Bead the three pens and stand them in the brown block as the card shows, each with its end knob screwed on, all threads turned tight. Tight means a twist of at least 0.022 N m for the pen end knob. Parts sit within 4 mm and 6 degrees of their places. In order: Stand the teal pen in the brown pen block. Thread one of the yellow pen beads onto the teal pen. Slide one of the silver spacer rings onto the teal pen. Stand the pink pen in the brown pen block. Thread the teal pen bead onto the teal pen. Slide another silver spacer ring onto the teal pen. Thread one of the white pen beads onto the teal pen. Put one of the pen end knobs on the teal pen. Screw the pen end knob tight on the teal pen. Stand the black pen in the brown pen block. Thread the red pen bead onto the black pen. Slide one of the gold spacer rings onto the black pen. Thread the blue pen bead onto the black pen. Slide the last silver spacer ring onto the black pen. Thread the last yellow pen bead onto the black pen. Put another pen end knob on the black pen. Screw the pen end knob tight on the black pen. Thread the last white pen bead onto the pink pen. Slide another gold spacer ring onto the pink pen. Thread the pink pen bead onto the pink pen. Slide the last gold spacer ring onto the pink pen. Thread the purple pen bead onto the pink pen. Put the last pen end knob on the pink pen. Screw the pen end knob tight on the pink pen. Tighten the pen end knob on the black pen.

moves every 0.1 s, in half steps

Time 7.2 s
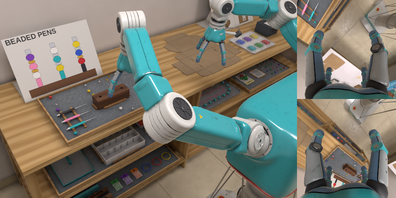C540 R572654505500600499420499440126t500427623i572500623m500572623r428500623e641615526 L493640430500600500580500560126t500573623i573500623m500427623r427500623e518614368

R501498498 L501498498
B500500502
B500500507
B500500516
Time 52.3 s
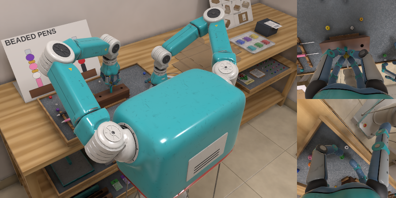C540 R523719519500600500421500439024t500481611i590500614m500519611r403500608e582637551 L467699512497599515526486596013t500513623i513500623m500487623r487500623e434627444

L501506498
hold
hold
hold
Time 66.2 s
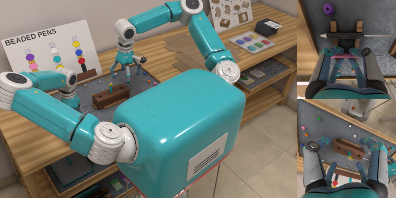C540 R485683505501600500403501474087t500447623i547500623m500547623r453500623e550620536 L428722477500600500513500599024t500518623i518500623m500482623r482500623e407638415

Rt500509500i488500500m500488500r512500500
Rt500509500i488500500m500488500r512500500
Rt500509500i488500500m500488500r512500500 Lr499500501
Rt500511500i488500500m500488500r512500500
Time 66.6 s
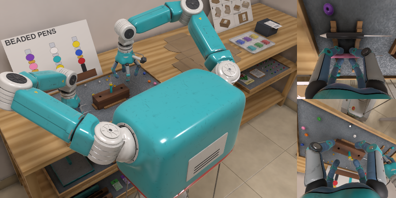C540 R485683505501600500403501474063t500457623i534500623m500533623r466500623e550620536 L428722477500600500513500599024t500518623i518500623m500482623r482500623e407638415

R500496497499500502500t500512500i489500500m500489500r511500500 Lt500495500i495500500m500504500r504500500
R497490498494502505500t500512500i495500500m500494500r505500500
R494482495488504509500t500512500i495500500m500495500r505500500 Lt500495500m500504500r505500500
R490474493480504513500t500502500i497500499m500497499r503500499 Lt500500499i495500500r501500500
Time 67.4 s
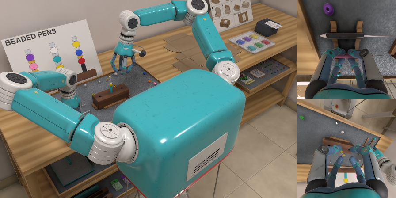C540 R480675502484596477404480481031t500476623i520500622m500520622r480500622e556623541 L428722477500600500513500599015t500514623i514500623m500485623r485500623e407638415

R486466489474506518500t500499500i501500500m500501500r499500500 L501494498t500494497
R486468489474506518500t500502500i497500499m500497499r503500499 L501484498i492500496
R486468489474506518500t500500502i505500502m500506502r495500502 L503470500501500498500
R487470490475504516500t500501500i499500500m500500501r501500500 L513458502508496493500
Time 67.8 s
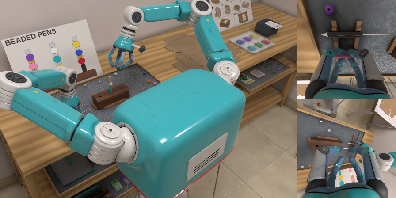C540 R476668500470587460407464491027t500477622i518500622m500518622r482500621e561627544 L428719477500600500513500599015t500513623i514500622m500485622r485500623e407636414

R489472492476504515500t500504498i495500498m500495498r505500498 L525452504515494486500
R490480493483504512500t500500501i503500501m500503501r497500501 L534450505520492480500
R495486494490502507500t500500501 L538450506522490477500
L541452506522490477500
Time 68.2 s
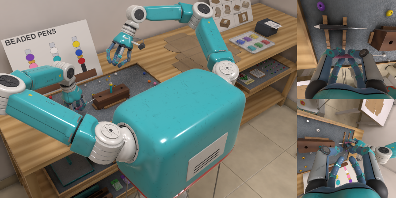C540 R474664498462578450410456499028t500478623i519500622m500519622r481500622e563631546 L435709478513598515506484599015t500513623i514500622m500485622r485500623e405634406

R501496498499500502500 L541454506522492477500
L541454506522492477500
L541452506524490475500
L541452506524490475500e497496465
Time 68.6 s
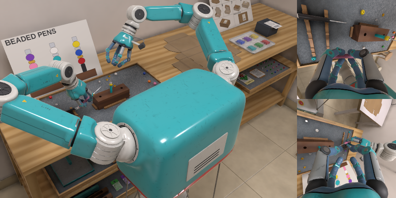C540 R474663498461577450411455499031t500478623i522500623m500522623r478500623e564631546 L444699480529590533495468594015t500513623i514500622m500485622r485500623e404634397

L541454506524490478500
R501496498 L542454507524490478500
L542456507522492477500
L541460506522492477500
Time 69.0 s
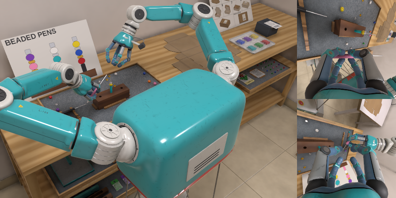C540 R474663498461577450411455499031t500478623i522500623m500522623r478500623e563631546 L454689482540577550482454587015t500513623i514500622m500485622r485500623e403633391

R498504496 L538464506520492480500
R487524480499500502500 L529476504514494485500
R478540466e472512497 L518486503509496492500
R477540468e472506494 L510496500506498495500
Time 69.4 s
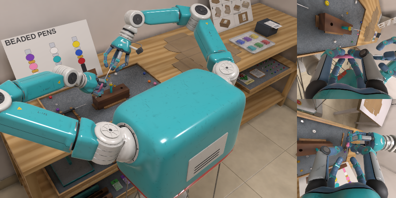C540 R471668495461577449411455499031t500478623i522500623m500522623r478500623e560633546 L460684484546566560472447580015t500513623i514500622m500485622r485500623e403633389

R482528477
R491518486 L501500498
R496508492
hold
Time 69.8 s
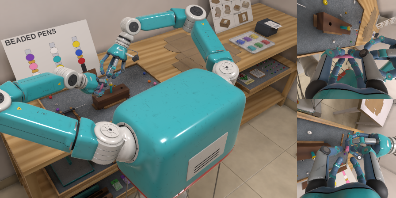C540 R468673491461577449411454500031t500478623i522500623m500522623r478500623e556634545 L460684484546564561471446579015t500513623i514500622m500485622r485500623e403633389

R502498497
hold
hold
hold
R497500498499502502500t500505500i495500500m500495500r505500500 Lt500493497i491500496m499510495r511500494
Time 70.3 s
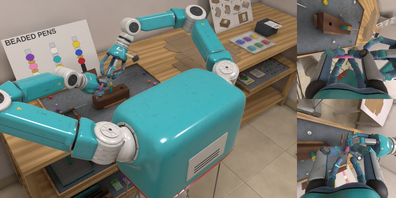C540 R468674491461577449411454500031t500478623i522500623m500522623r478500623e557634545 L460684484546564561471446579015t500513623i514500622m500485622r485500623e403633389

R494504495496502502500 Lt500493496i490500495m499512494r513500493
R495504494496500502500t500505500i495500500m500495500 Lt500492496m499512494
R496502495t500505500i495500500m500494500r505500500 Li489500495m499512494
Rt500505500i495500500m500494500r505500500 Lm499511494
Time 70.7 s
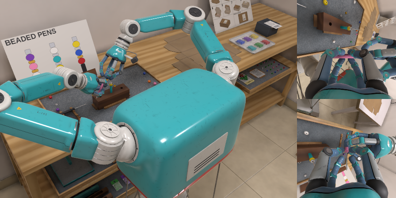C540 R467675490460575448412453501020t500484623i517500623m500517623r483500623e556635546 L460684484546564561471446579014t500513622i514500622m500486622r486500622e403633389

Rt500505500i495500500m500494500r505500500 Lm499511494
Rt500505500i495500500m500494500r505500500 Lm499511494
Rt500505500i495500500m500494500r505500500 Lm499511494
Rt500505500i494500500m500494500r505500500 Lm499511494
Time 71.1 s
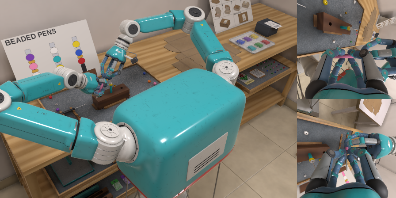C540 R467675490460575448412453501009t500489623i512500623m500511624r488500623e556635546 L460684484546564561471446579014t500513622i513500623m500486622r486500622e403633389

Rt500505500i494500500m500494500r506500500 Lm499511494
Rt500505500i494500500m500494499r506500500 Lm499511494
Rt500505499i493500499r506500499 Lm499511495
Rt500504498i494500497m500493497r506500497 Lm499511495
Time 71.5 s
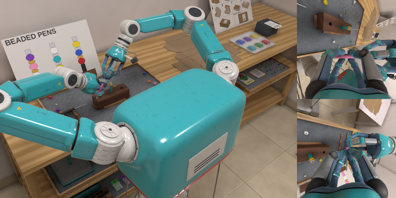C540 R467675490460575448412453501001t500493624i508500625m500507625r492500625e556635546 L460684484546564561471446579014t500513622i513500623m500486622r486500622e403633389

Rt500507495i489500493m500488493r510500493 Lm499511495
Rt500510494i487500491m500484490r514500491 Lm499511494
Rt500507496i491500494m500488493r508500495 Lm498511494
Lt500494497i492500496m499508496r510500495
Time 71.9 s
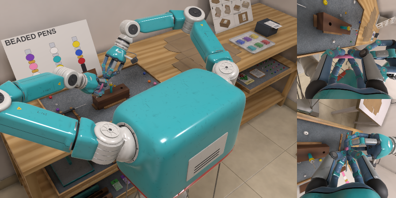C540 R466675490460575448412453501000t500494623i506500623m500506624r494500623e556635546 L461684484546564561471446579014t500513623i513500623m500486622r486500622e403633389

Ri492500495m500489494 Lt500498499i497500499m500503499r503500499
Lt500501500i501500500m500499500r499500500
Lt500502500i502500500m500498500r498500500
Lt500503500i503500500m500497500r498500500
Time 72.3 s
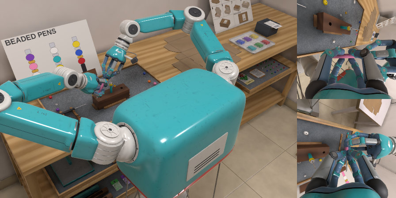C540 R466675490460575448412453501000t500494623i506500623m500506624r494500623e556635546 L461684484546564561471446579018t500515623i515500623m500484622r484500623e403633389

Lm500498500
Lr499500500
hold
L501496498i501500500m500501500
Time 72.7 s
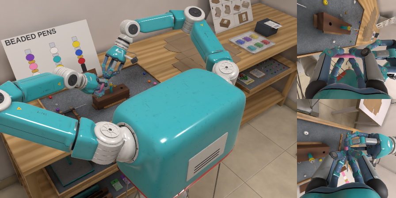C540 R467675490460575448412453501000t500494623i506500623m500506624r494500623e556635546 L460684484546564561471446579022t500517623i517500623m500482622r483500623e403633389

Rt500507496i493500496m501489493r507500496 L499492494t500501500m500500501r499500500
L492484487i501500500
R497494500505502496500 L479472469i501500500m500499500
R492490504512502491500 L465462451t500501500m500499500
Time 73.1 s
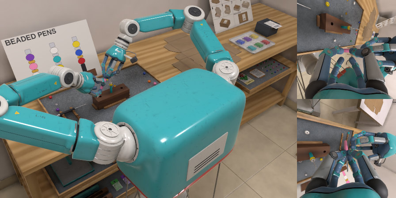C540 R466674491461577450411455501000t500495623i506500623m500506623r494500623e555634545 L457680480546564561471446579023t500518623i518500623m500482623r482500623e403634384

R486492509518504486500 L449470434
R482498517522506481500 L438488423
R481504518524506478500 L435498421
R481508518526506479500m501488493 L439498424
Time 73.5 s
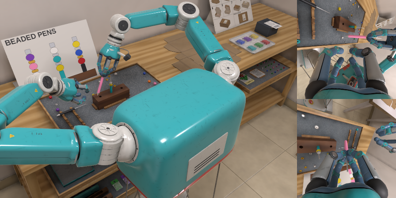C540 R463675494470588463406467498000t500495623i506500623m500506623r494500623e547628539 L445678465547564561471446579024t500519623i518500623m500482623r482500623e406637362

R481508518526506479500e454472458 L455496441
R481510518526506479500e452476454 L470496460
R481512516526504479500e451484453 L481498478
R481514516526504479500 L488500489
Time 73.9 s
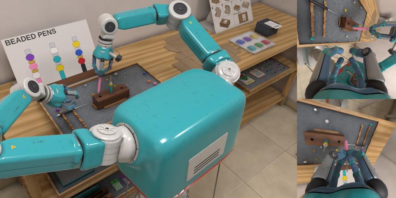C540 R458679499486598484401485497000t500495623i506500623m500506623r494500623e537624530 L437678455547564561471446579024t500519623i518500623m500482623r482500623e410637351

R485512514524506481500 L496498495
R489514512522506481500m501488493r506499497
R491510508515504486500m501488493r506499497
R493508502510502493500m501488493r506499497
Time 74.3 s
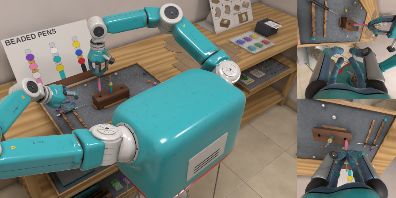C540 R456682502498600497400498499000t500495623i506500623m500506623r494500623e528624521 L437678455547564561471446579024t500519623i518500623m500482623r482500623e411637350

R497504500506502495500i493499497m501488493r506499497
Ri493499497m501488493r506499497
R501498498503500500500i493499497m502488493r506499497
Rt501508495i493499496m502488493r506499497
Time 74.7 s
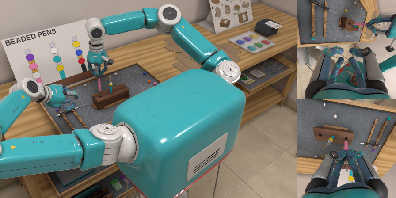C540 R456683502500600500400500500000t500495623i506500623m500506623r494500623e526624519 L437678455547564561471446579024t500519623i518500623m500482623r482500623e411637350

Ri493499496m502488493r506499497
R501498498i493499496m502488493r506499497
Ri493499496m502487492r506499496
Ri494499496m502487492r506499496
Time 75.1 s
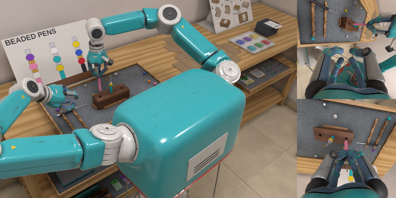C540 R456683502499600500400499500000t500495623i506500623m500506623r494500623e526624519 L437678455547564561471446579024t500519623i518500623m500482623r482500623e411637351

Ri494499496m502487492
Ri494499496m502488492r506499497
Ri493499497m502488493r506499498 Li501500500m500499500r499500500
Ri493499497m502488493r506499498 Lt500508503i511500503m500492503r488500503
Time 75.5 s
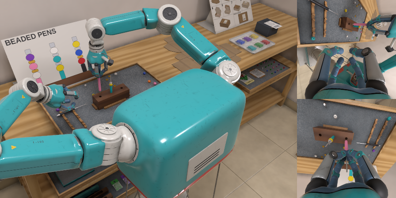C540 R456683502499600500400499500000t500495623i506500623m500506623r494500623e526624519 L437678455547564561471446579024t500519623i519500623m500481623r481500623e411637351

Ri493499497m502487493r506499497 Lt500525506i535500505m500475505r465500505
Ri493499496m502487492r506499496 Lt500540504i556500498m500457503r444500498
Ri493499496m502487492r506499496 Lt500546498i562500487m500454498r438500487
Ri493499496m502487492r506499497 Lt500533495i544500485m500466495r456500485
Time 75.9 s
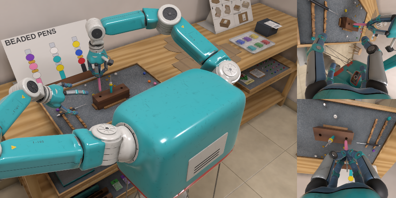C540 R456683502499600500400499500000t500495623i505500623m500506623r494500623e526624519 L437678455547564561471446579109t500562627i575500622m500440627r425500622e411637351

Ri493499496m502487492r506499497 Lm500481495
Rt500507495i494500496m500488492r505500497 Lt500506497i511500493r489500493
Ri495500496 Li509500493r491500494
Ri495500497m500488493 Li507500494r493500494
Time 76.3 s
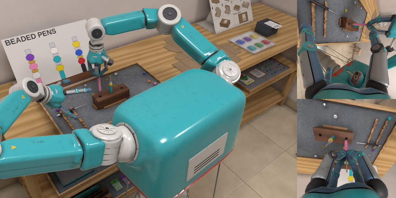C540 R456683502499600500400499500000t500495622i506500623m500506623r493500623e526624519 L437678455547564561471446579126t500573623i591500613m500428623r408500612e411637351

R501502498499500502500
R503506500i494500497 Li503500498r498500498
R503508500499500502500r505500498 Lr498500498
R503508500t501508496i493499497m502487493r505499498 Lr498500498
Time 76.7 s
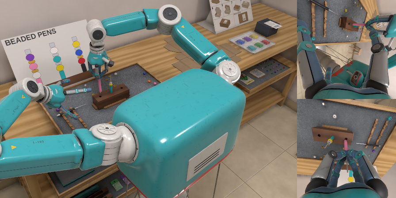C540 R456684502499600500400499500000t500495622i506500623m500506623r494500622e527625520 L437678455547564561471446579126t500573623i597500608m500427623r407500611e411637351

R501508498499500502500t501508496i493499497m502487493r505499498 Lr498500498
R501508498t501508496i493499497m502487493r506499497
R504508498499500502500i493499496m502487492r506499497 Lr498500498
R503508500i493499496m502487492r506499497
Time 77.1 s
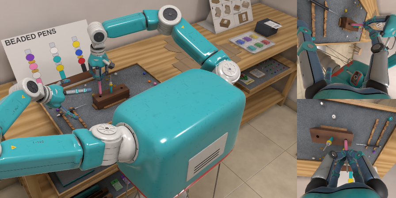C540 R456687502497600499400497500000t500495623i505500623m500506623r493500623e527626522 L437678455547564561471446579126t500573623i596500608m500427623r408500612e411637351

R501508498i493499496m502487492r506499497
R501510498t501508495i494499496m502487492r506499497 Lr495500496
R501510498t501508495i494499496m502488492r506499497
R500508500i494499497m502488493r506499497
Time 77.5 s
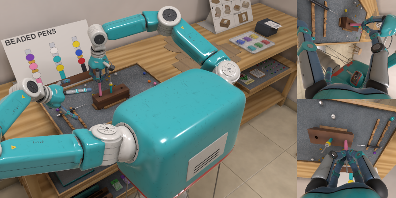C540 R456690502497600499400497500000t500495622i505500623m500506623r493500623e527627522 L437678455547564561471446579126t500573623i596500608m500427623r406500610e411637351

R501508498t501508496i494499497m502487493r506499497e500498497
R501508498t501508496i493499497m502487493r506499497
R501506498i493499496m502487492r506499497
R501508498t501508495i493499496m502487492r506499497
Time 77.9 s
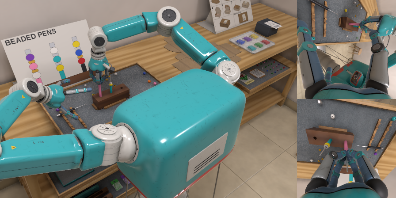C540 R456692502497600499400497500000t500495623i506500623m500506623r494500623e527627522 L437678455547564561471446579126t500573623i596500608m500427623r404500609e411637351

R501510498t501508495i493499496m502487492r506499497
R501508498t501508495i493499496m502488492r506499497
R501508498t501508495i494499496m502487492r506499497
R501508498t501508495m502487492r506499497
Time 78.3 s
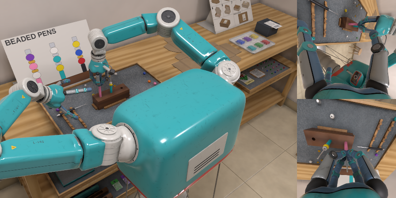C540 R456695502497600499400497500000t500495623i506500623m500506623r493500623e526628522 L437678455547564561471446579126t500573623i596500608m500427623r404500609e411637351

R501508498t501508495m502487492r506499497
R500508500t501508496i493499497m502487493r506499497
R502510501t501508496i493499497m502487493r506499497
R503510500t501508496i493499497m502487493r506499497
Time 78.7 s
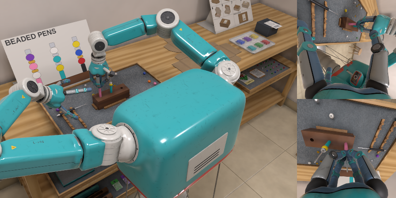C540 R456697502497600499400497500000t500495623i506500623m500506624r494500623e526630523 L437678455547564561471446579126t500573623i596500608m500427623r404500609e411637351

R501508498t501508495i493499496m502487492r506499497
R501506498t501508495i493499496m502487492r506498497
R501508498t501508495i493499496m502487492r506498497
R500508500t501508495i493499496m501487492r506498497
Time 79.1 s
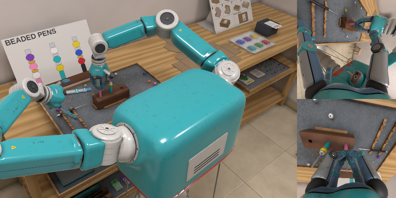C540 R456700502497600499400497500000t500495623i505500623m500506623r493500623e526631523 L437678455547564561471446579126t500573623i596500608m500427623r404500609e411637351

Rt501508495i493499496m501487492r506498497
R501498498t501508495i494499496m501487492r506498497
Rt501508495m501488492r506498497
Rt501508495m501488492r506498497
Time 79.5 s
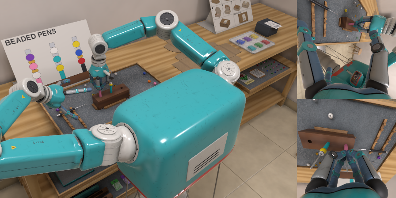C540 R456700502497600499400497500000t500495623i506500623m500506623r493500623e526631523 L437678455547564561471446579126t500573623i596500608m500427623r404500609e411637351

Rt501506497i495499498m501490495r504499498 L501498498500498500500t500495500m500504500
Rt500502499i498500499m500497498r501500499 L501500498496492499500t500487500m500512500
Rt500499500i501500500m500501500r499500500 L500506500491486498500
Rt500498500i502500500m500502500r498500500 L502514501488478496500t500489500m500510499
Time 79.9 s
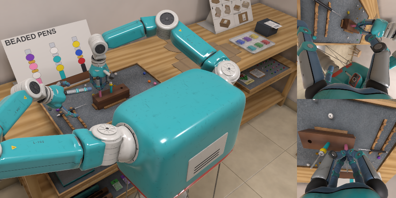C540 R456700502497600499400497500000t500494623i506500623m500507624r493500623e526631523 L436679455544566561466449579112t500562623i596500608m500437624r404500609e411637350

Rt500497500i503500500m500503500r497500500 L503520500484472495500t500493500m500510499
Rt500496500i504500500m500504500r495500500 L503522500482468497500t500495500m500511500
R501494498t500489500i511500500m500511500r490500500 L504522501482468497500t500495500m500512500
R501488498r491500500 L503522500482468494500t500495500m500512500
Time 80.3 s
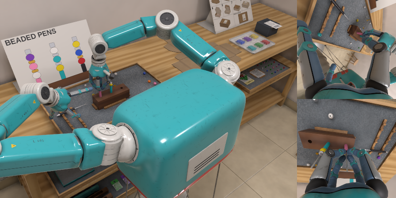C540 R456699502497600499400497500013t500486623i513500623m500513623r487500623e526631523 L436685456530573561445461574091t500554623i596500608m500450623r404500609e410636352

R500480500m500508500 L502524501482468494500t500493500m500512497
R500454500 L503524500482470494500t500492500m500512493e492494521
R503428502 L503522500482468494500t500492500m500512490e492492524
R512420511 L503522500481468496500t500492498m500512490
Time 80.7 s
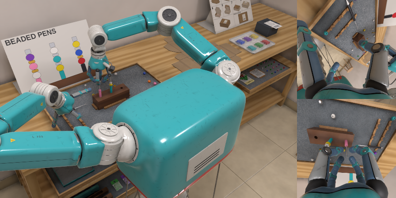C540 R456688503497600499400497500024t500482623i518500623m500519623r482500623e527627522 L436691456519580557427473562066t500545623i596500608m500466616r404500609e409635356

R525432526 L502522501481468496500t500493497m500511494
R543456553e547472531 L500522503482468494500t500491493m500511497
R560480570e559480545 L502524501482468494500t500488490m500507499
R567494578501500498500e564494551 L504524501481468496500t500488491m500506499
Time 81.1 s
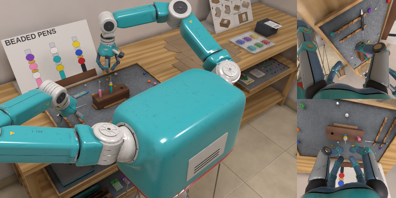C540 R467681515497600499400497500024t500481623i519500623m500519623r482500623e537621529 L436696456509587548412484546043t500533615i596500608m500477611r404500609e406635363

R567504581e565502549 L503524502481468496500t500491494m500505500
R565510579500500497500e565506544 L502524501481470496500t500493498
R565516577e563510540 L500522500482470494500t500495499m500503500
R565522577501500498500e564514538 L500522500482468494500t500495500
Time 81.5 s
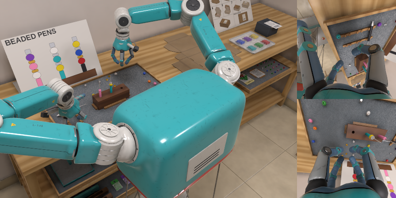C540 R481684533498600499400498500024t500481623i519500623m500519623r482500623e552622538 L436702456503593537403493525030t500524611i596500608m500481611r404500609e403636372

R563526575501500498500e562516534 L502522501481468496500t500496500
R562532574e556520529 L502524501481468496500t500496499i499500501m500503498r501500500
R558536569501500498500e551522526 L500524503482468497500t500498500i499500500m500501500r499500499
R546530555501500498500e540516517 L500524503482468497500t500499499m500503499r499500499
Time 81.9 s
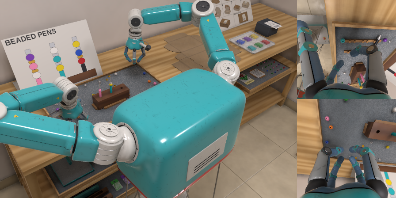C540 R494691549499600500400499500024t500481623i519500623m500519623r482500623e565626545 L436708457498597524400498501025t500520611i595500609m500482610r406500611e402637382

R534522538 L500522503482470494500t500498499i498500501m500505498r500500499
R520514523 L500524500482470494500t500499501i502500498m500499501r497500497
R510504513 L500524500481468496500t500499501i502500498
R505500504 L500524500482468497500i504500496r497500497
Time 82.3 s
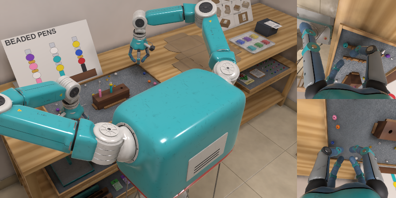C540 R498694554500600500400500500024t500481623i519500623m500519623r482500623e569628547 L436714457498600510403500477023t500519611i592500612m500483611r406500611e402639391

R503498500 L500522500484470495500r497500497
L500516500488478496500m500499500r497500497
L502510501491486498500
L502504501494490498500
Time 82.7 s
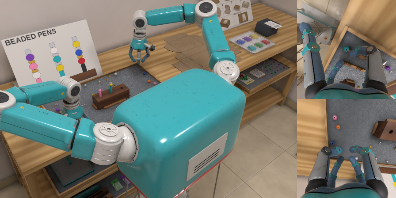C540 R498695553500600500400500500024t500481623i519500623m500519623r482500623e570629547 L435718457499600501407500463024t500519611i592500612m500482611r407500611e402641397

L501502498
L500500497500498500500
L501498498e502492501
hold
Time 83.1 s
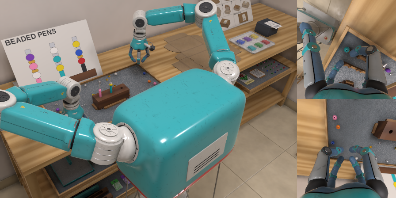C540 R498694553500600500400500500024t500481623i519500623m500519623r482500623e570628547 L435718457500600500408500461024t500519611i592500612m500481611r407500611e402641398

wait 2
Ri501500500r499500500
Rt500492503i511500503m500508502r489500503
Rt500475506i535500505m500525505r465500505
Rt500459504i555500498m500543503r444500498
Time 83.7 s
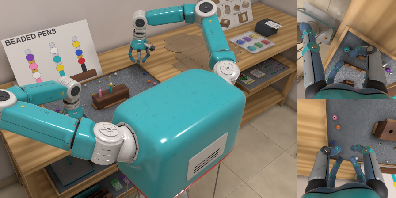C540 R498695553500600500400500500039t500474626i528500626m500526626r472500626e570628547 L436718457500600500408500461024t500519611i592500612m500481611r407500611e402640398

Rt500457498i562500487m500546498r438500487
Rt500468495i544500485m500534495r456500485
Rt500482495i524500489
Ri511500493r489500493
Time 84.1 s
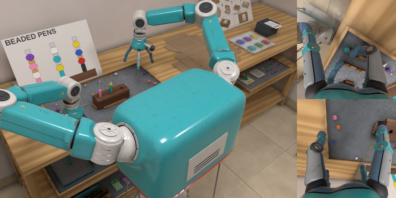C540 R498695553500600500400500500126t500430624i587500616m500570624r413500616e570628547 L435718457500600500408500461024t500519611i592500612m500481611r407500611e402640398

Ri509500493r491500494
Rt500504499m500497499r493500494 L501498498
Rt500512500m500489500 L498510496
Rt500512500 L498522493
